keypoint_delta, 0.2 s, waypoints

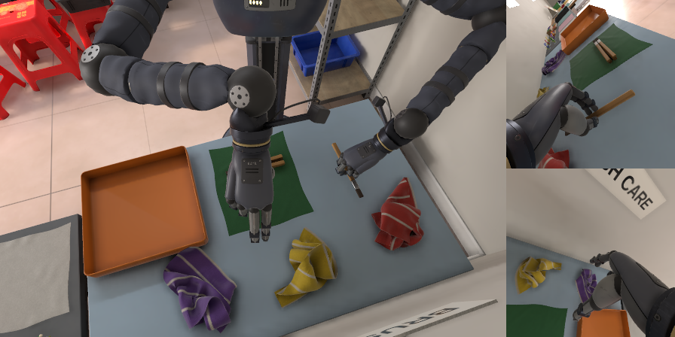R -2 524 187, 0 100 0, -3 0 -100, 96, tips 15 -12 123, 24 105 124, 6 106 125, -10 40 66, -21 39 59. L 255 784 394, 0 100 0, 95 0 32, 8, tips 15 -34 124, 24 -57 125, 6 -57 125, -10 -42 56, -22 -42 51. Base. Camera 847, -3 89 45, 100 3 0

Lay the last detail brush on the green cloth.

R500500500t500500500i500500500m499500500r500500500l500500500 L472499503490500501508500501t501487496i498506498m500507497r500500500l500500500
